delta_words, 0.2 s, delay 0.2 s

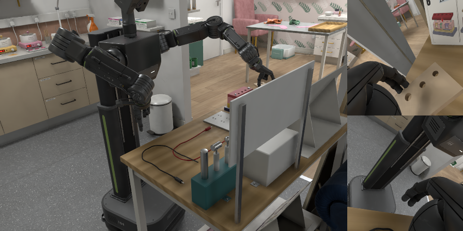R -159 501 991, 0 100 0, -22 0 98, 64, tips 13 1 104, 20 77 105, 6 78 105, -8 34 55, -18 33 50. L 425 530 1389, 1 100 0, -97 0 -25, 50, tips 13 -8 105, 20 -71 105, 5 -71 105, -8 -35 48, -18 -35 43. Base. Camera 1495, -3 43 90, 100 6 0

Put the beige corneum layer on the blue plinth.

R right 0 tipaway 0 close 1t500500500i500500500m500500500l501500500 L left 41 up 20 near 4 cw 20 close 15t503469493i499516498m500517496r500500500l501501501 B500500500
